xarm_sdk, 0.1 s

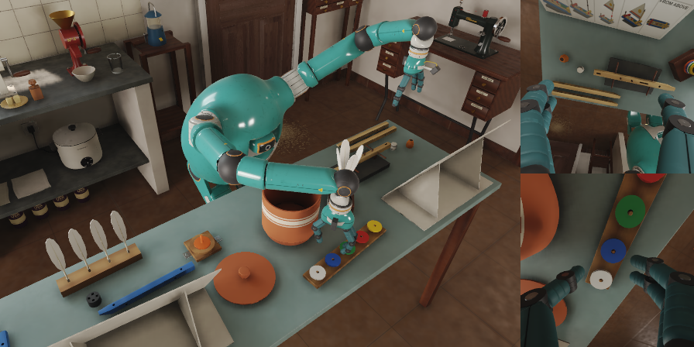R 640 -213 101, -1 -1 -100, 93 36 -2, 57, tips 0 -38 145, 12 37 146, -12 37 146. L 505 352 318, -1 0 -100, 0 -100 0, 126, tips 0 75 145, 12 -74 147, -12 -74 147. Base. Camera 1031 -908 1007, -54 54 -64, 71 71 0
right.set_servo_cartesian([639.5, -213.0, 100.8, -179.1, 0.2, 111.1])
right.set_gripper_position(386)
right.move_thumb(0.0, -37.7, 145.4)
right.move_index(11.5, 36.7, 146.3)
right.move_middle(-11.5, 36.7, 146.3)
left.set_servo_cartesian([504.9, 351.8, 317.8, -179.8, 0.4, 0.1])
left.set_gripper_position(850)
left.move_thumb(0.0, 75.1, 145.4)
left.move_index(11.5, -74.1, 146.5)
left.move_middle(-11.5, -74.1, 146.5)
base.move(0.0, 0.0, 0.0)

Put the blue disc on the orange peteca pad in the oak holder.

right.set_servo_cartesian([641.4, -213.9, 78.3, -179.6, 0.2, 108.1])
right.set_gripper_position(390)
right.move_thumb(0.0, -38.0, 145.4)
right.move_index(11.5, 37.0, 146.4)
right.move_middle(-11.5, 37.0, 146.4)
left.set_servo_cartesian([504.8, 352.1, 317.7, -179.8, 0.4, 0.1])
base.move(0.0, -0.2, 0.0)
